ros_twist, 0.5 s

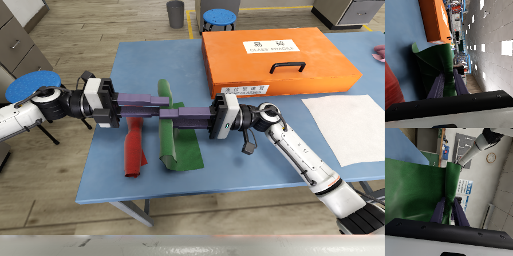R 410 67 116, -9 99 9, 0 -9 100, 25. L 449 71 115, 8 -99 -14, 1 -14 99, 27. Base. Head 0 55. Camera 142 0 459, 57 0 -82, 0 -100 0

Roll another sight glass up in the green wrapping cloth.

right_twist: {linear: {x: 0.000, y: 0.000, z: 0.001}, angular: {x: 0.00, y: 0.00, z: 0.00}}
right_gripper: {position: 0.038}
left_twist: {linear: {x: 0.000, y: 0.000, z: 0.000}, angular: {x: 0.00, y: 0.00, z: 0.00}}
left_gripper: {position: 0.017}
cmd_vel: {linear: {x: 0.000, y: 0.000}, angular: {z: 0.000}}
head: {pan: 0.00, tilt: 0.00}
